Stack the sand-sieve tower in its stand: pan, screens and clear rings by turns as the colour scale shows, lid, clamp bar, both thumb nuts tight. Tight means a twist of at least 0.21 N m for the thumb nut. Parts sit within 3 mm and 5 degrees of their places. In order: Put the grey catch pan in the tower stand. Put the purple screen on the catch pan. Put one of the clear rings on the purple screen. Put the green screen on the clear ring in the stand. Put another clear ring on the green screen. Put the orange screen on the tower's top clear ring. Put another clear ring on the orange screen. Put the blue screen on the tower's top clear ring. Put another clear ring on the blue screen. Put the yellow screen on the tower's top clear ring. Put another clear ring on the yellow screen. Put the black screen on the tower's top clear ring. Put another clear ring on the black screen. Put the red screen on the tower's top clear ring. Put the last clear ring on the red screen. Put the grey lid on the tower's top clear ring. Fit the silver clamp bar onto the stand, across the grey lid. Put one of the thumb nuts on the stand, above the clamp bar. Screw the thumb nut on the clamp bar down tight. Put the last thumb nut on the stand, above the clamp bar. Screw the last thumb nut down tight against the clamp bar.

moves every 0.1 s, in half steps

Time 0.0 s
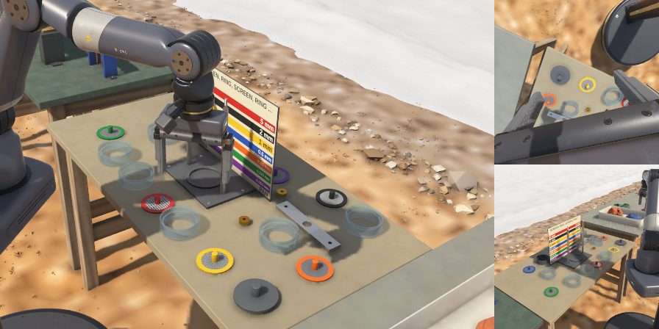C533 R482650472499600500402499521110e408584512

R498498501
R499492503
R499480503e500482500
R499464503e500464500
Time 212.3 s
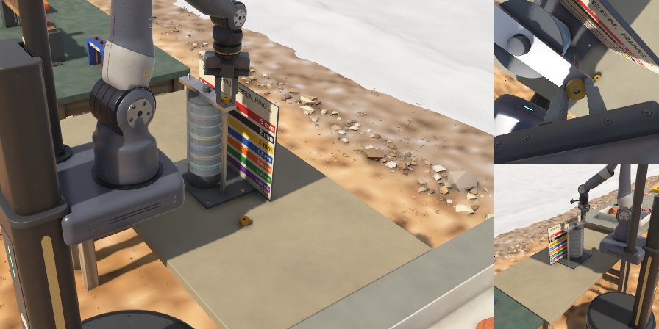C533 R494670591500600500600500493027e450555545

R499498498501602502500
R499498498500564500500
hold
R499498498501504502500
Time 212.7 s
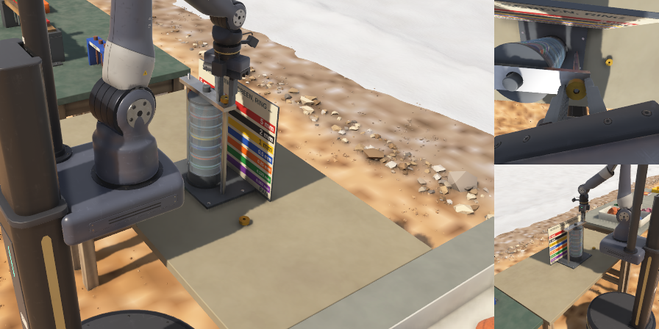C533 R494670591500600500585500447027e450555545

hold
R499498498500500500500
hold
hold
R499498498500488500510
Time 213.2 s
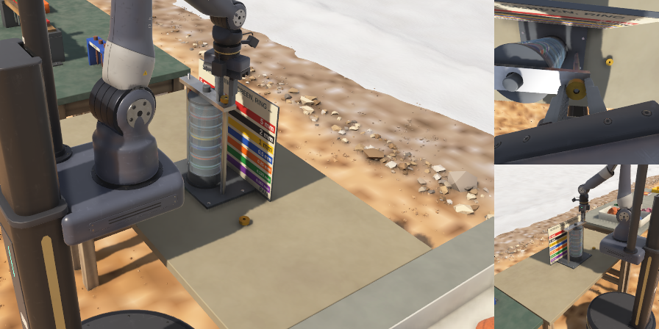C533 R494670591500600500584500446027e450555545

R499498498500470500509
R501500497500438500500
R502500499500408500500
R500500500500394500500
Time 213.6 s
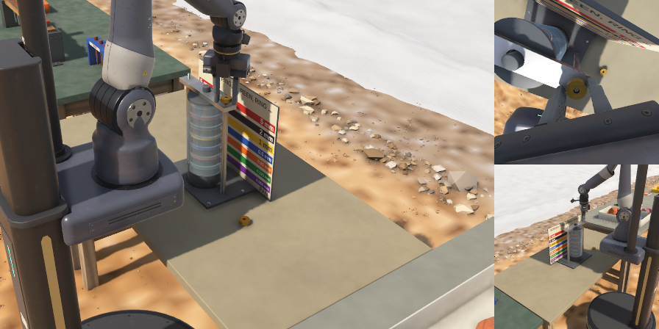C533 R494670591500600500599500488036e450555545

R499500498500392500500
R499500498500390500500
R502498499499390498500
R502498499499392498500
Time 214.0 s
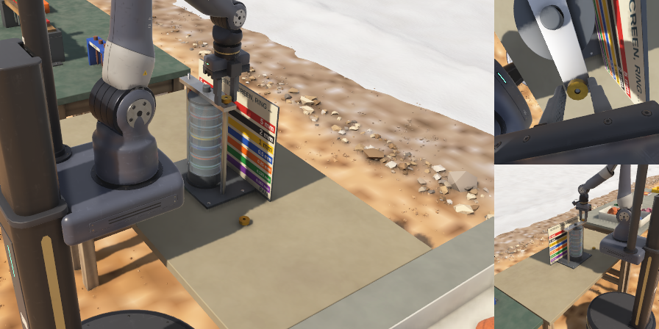C533 R494670591500600500576500564036e450555545

R499500498500390500500
R499500498500390500500
R502500499500390500500
R502498499500390500500
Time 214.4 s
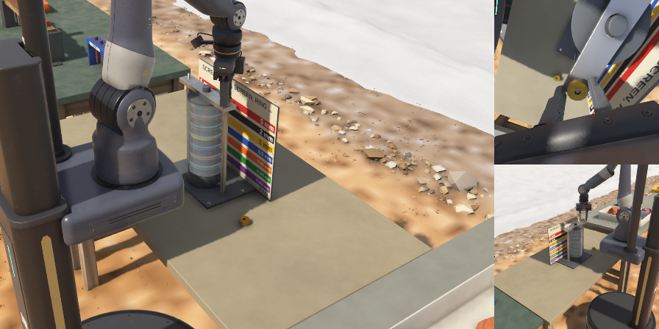C533 R494670591500600500505500600036e450555545

R499498498500390500500
R499500498500392500500
R499500498499390498500
R502500499499388498500
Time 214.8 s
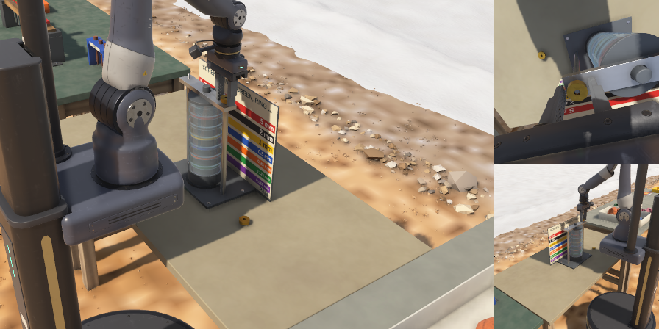C533 R493670591500600500429500571036e450555545

R500500500500390500500
R500500500500392500500
R501498497500392500500
R501498497500390500500
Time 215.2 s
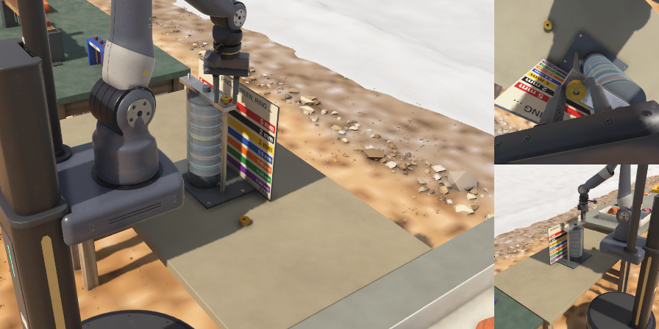C533 R494670591500600500400500497036e450555545

R500500500500390500500
R500500500499390498500
R499500498499390498500
R499498498500390500500
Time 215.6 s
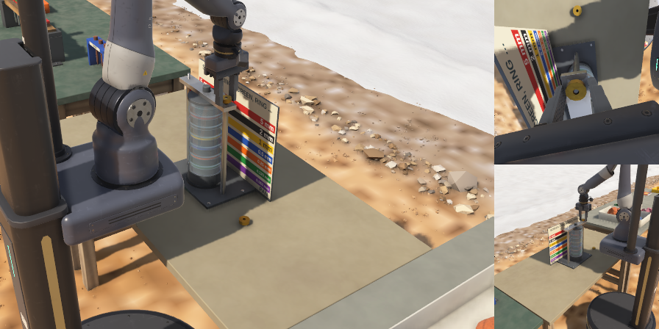C533 R493670591500600499435500424036e450555545

R501498497500390500500
R502500499502392499500
R500500500502390499500
R499500498500390500500
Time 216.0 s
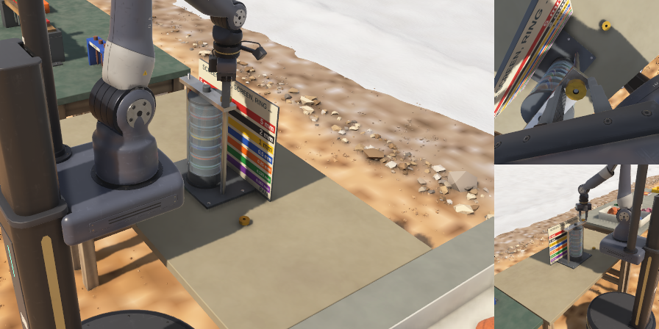C533 R494670591500600500512500401036e450555545

R501500497499400498484
hold
R500498500500504500500
R501498497501558502500
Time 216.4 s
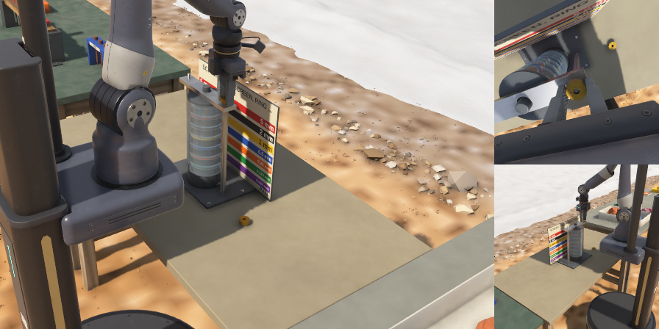C533 R494670591500600500549500413029e450555545

R501498497501592502500
R501498497500608500500
R501498497500610500500
R501498497500610500500
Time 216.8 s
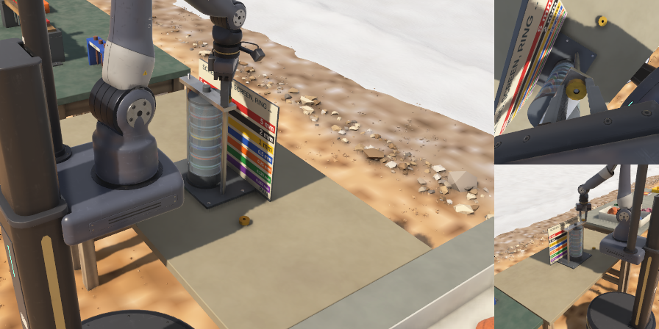C533 R494670591500600500477500403029e450555545

R500498496501610502500
R500498496501612502500
R500498496500612500500
R500498496498610501500
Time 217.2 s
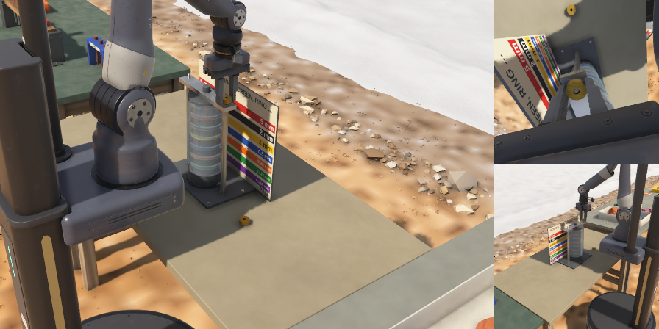C533 R494670591500600500412500452029e450555545

R500498496501610502500
R500498496501612502500
R500498496499610503500
R500498496498610501500
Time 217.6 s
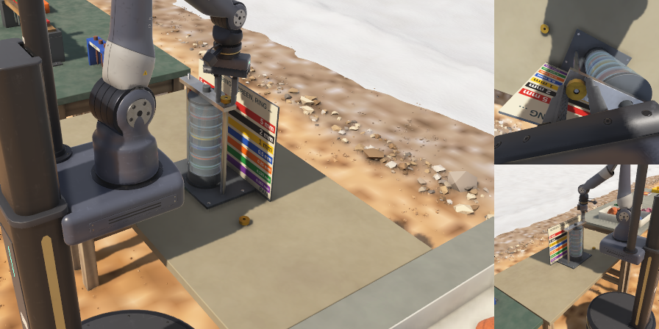C533 R494670591500600500405500531029e450555545

R500498496498612501500
R498498497501610502500
R498498497501610502500
R498498497501612502500
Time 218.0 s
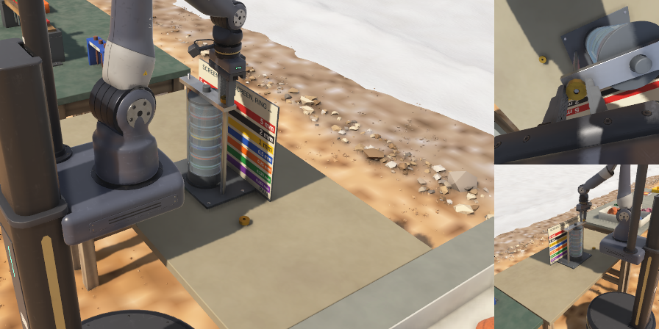C533 R494670591500600500458500591029e450555545

R498498497501610502500
R498498497501610502500
R498498497501612502500
R498498497501610502500
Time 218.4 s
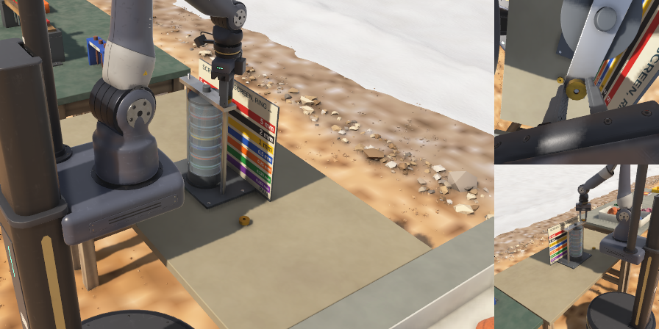C533 R494670591500600500539500592029e450555545

R498498497501610502500
R498498497500612500500
R498498497500610500500
R498496497501612502500
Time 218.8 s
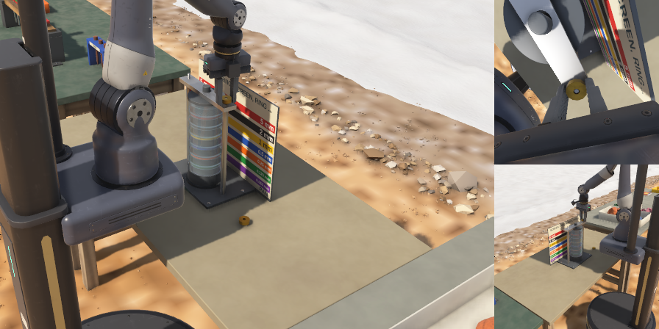C533 R494670591500600500594500535029e450555545

R499496498501612502500
R499496498500610500500
R499496498500602500500
R499496498500566500500
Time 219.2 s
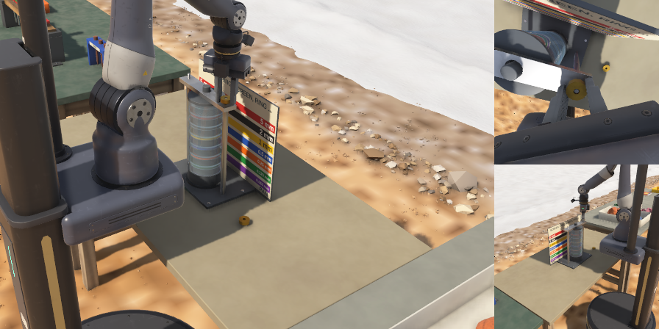C533 R494670591500600500590500456029e450555545

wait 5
R498494497
hold
R498492497
hold
hold
R499498498
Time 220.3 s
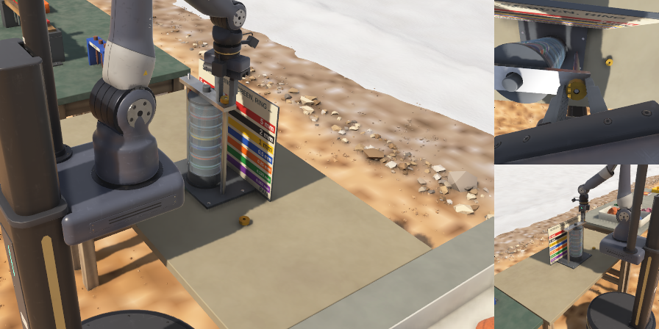C533 R494670591500600500585500447029e450555545

hold
hold
hold
R499496498500488500510
R498494497500472500507
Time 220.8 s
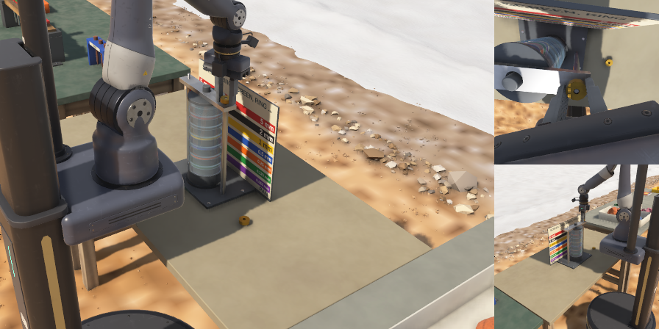C533 R494670591500600500587500450029e450555545

R498494497500440500500
R499496498500408500500
R502498499500392500500
R502500499500390500500
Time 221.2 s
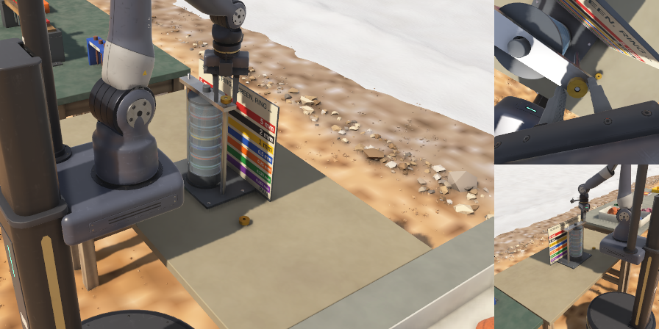C533 R493669591500600500600500509036e449555544

R499500498500392500500
R499500498500392500500
R500500500500390500500
R502500499499390498500
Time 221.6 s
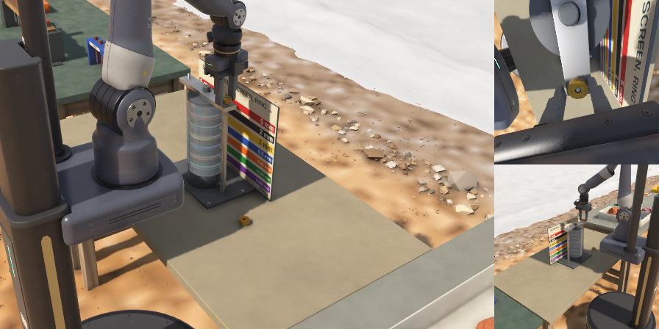C533 R493669591500600500561500579036e450555544

R501498497499390498500
R499498498500390500500
R500500500500392500500
R500500500500390500500
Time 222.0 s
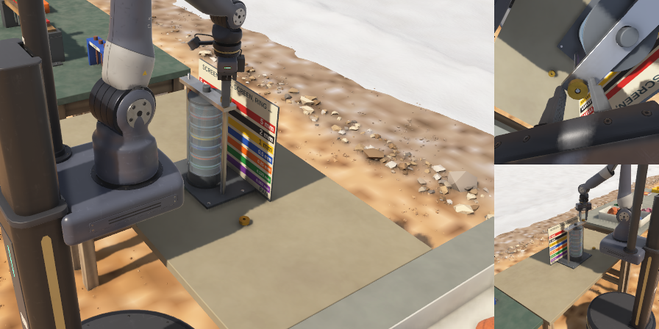C533 R493669591500600500484500599036e450555544

R499500498500390500500
R501498497500392500500
R502498499499390498500
R500500500499390498500
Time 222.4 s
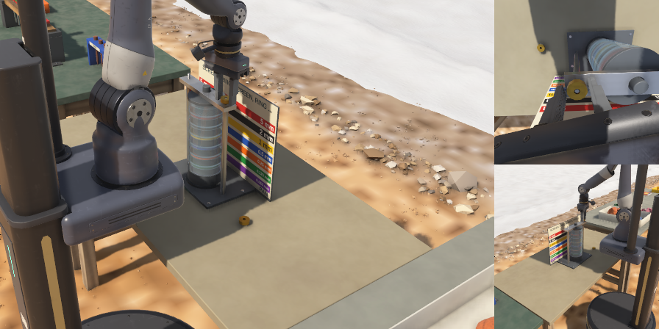C533 R493669590500600500417500555036e450555544

R499500498500390500500
R501500497500390500500
R502500499500390500500
R500500500500390500500
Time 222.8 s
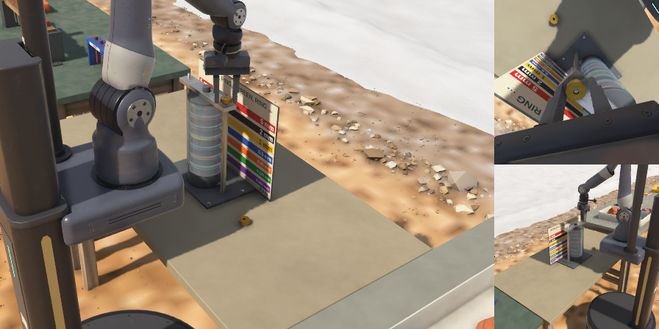C533 R493669591500600500403500476036e450555545

R499498498500390500500
R499498498501390497500
R502500499501392497500
R502500499500390500500
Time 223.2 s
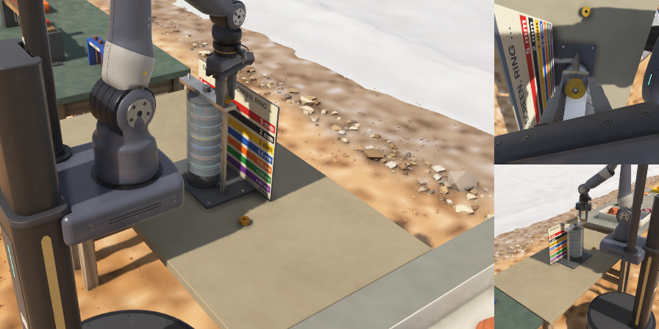C533 R493669591500600500452500412036e449555544

R499500498500392500500
R499498498500390500500
R499498498499390498500
R502500499499400498484
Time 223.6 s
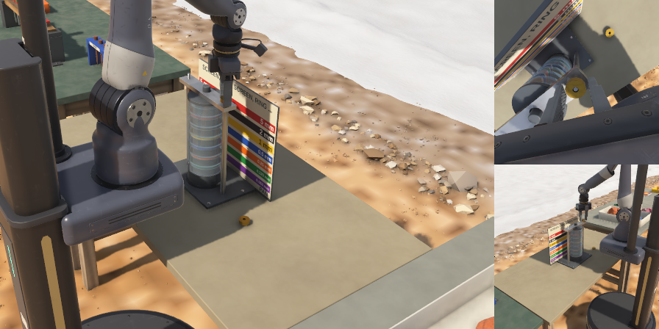C533 R493669590500600500532500405036e449555544

R500500500500448500500
R499500498500504500500
R501500497500558500500
R501500497501594502500
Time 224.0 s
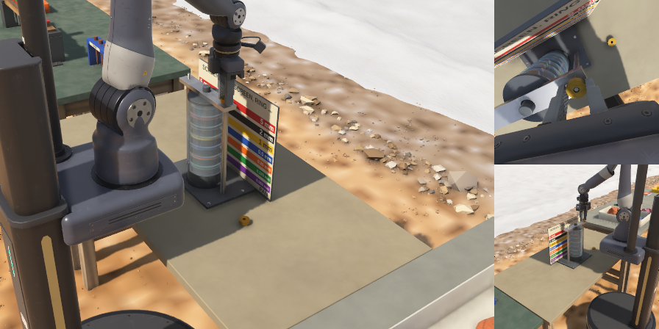C533 R493669591500600500536500407029e450555544

R501500497501608502500
R501500497500610500500
R501498497500610500500
R500498496500610500500
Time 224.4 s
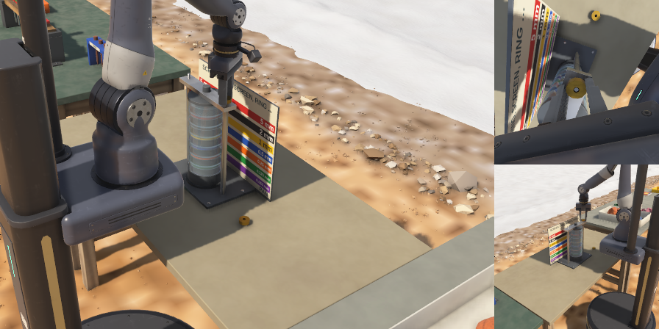C533 R493669591500600500457500410029e450555545

R500498496500610500500
R500498496501612502500
R500498496501610502500
R499498494500610500500
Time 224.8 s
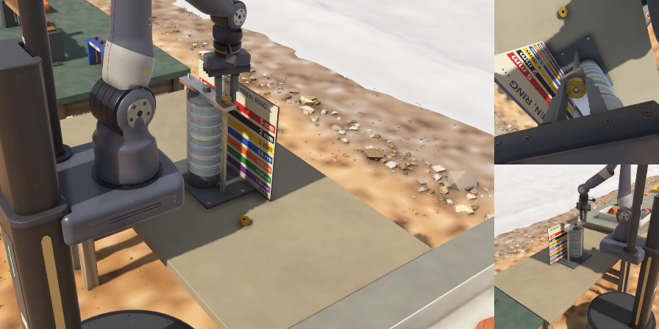C533 R494669591500600501405500470029e450555544

R499498494498610501500
R499498494499610503500
R499498494499612503500
R497498495499612503500
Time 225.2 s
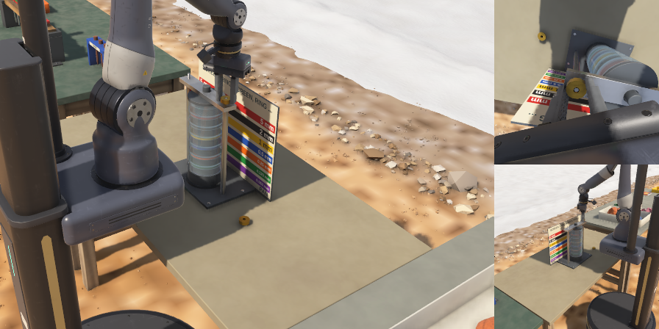C533 R494669591500600500413500550029e450555545

R497498495500610500500
R497498495500612500500
R497498495499610503500
R497498495499612503500
